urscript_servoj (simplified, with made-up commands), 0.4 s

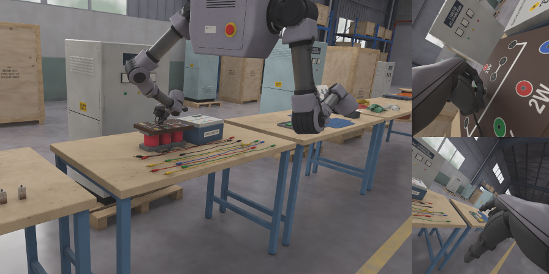R joints -3 13 112 63 -51 -45, 512 -171 283, 43 43 -80, 61 51 60, 72, tips 15 -12 123, 26 105 125, 5 44 74, -11 40 66, -27 38 60. L joints -35 37 94 -25 -67 92, 211 614 140, -17 34 -93, -44 -87 -23, 0, tips 12 -35 107, 20 -42 107, 5 -47 62, -12 -43 56, -28 -41 50. Torso joints 711. Base. Camera -1000 -738 552, 74 62 -26, 65 -75 7
right: servoj([-0.0493, 0.2286, 1.9615, 1.0972, -0.8833, -0.7865])
right: rq_move(65)
right: set_thumb([0.015, -0.012, 0.123])
right: set_index([0.026, 0.105, 0.125])
right: set_middle([0.005, 0.044, 0.074])
right: set_ring([-0.011, 0.040, 0.066])
right: set_little([-0.027, 0.038, 0.060])
left: servoj([-0.6192, 0.6374, 1.6409, -0.4363, -1.1630, 1.6040])
left: rq_move(255)
left: set_thumb([0.012, -0.035, 0.107])
left: set_index([0.020, -0.042, 0.107])
left: set_middle([0.005, -0.047, 0.062])
left: set_ring([-0.012, -0.043, 0.056])
left: set_little([-0.028, -0.041, 0.050])
set_torso([0.711])
set_base([0.000, 0.000, 0.0000])

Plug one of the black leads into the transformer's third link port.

right: servoj([-0.0547, 0.2365, 1.9682, 1.0992, -0.8818, -0.7811])
right: set_index([0.026, 0.104, 0.124])
right: set_middle([0.005, 0.043, 0.075])
right: set_little([-0.027, 0.037, 0.061])
left: servoj([-0.6168, 0.6059, 1.6047, -0.4703, -1.1394, 1.6149])
left: set_thumb([0.018, -0.052, 0.099])
left: set_index([0.020, -0.032, 0.097])
left: set_middle([0.005, -0.046, 0.062])
set_torso([0.710])
set_base([0.000, 0.000, 0.0001])
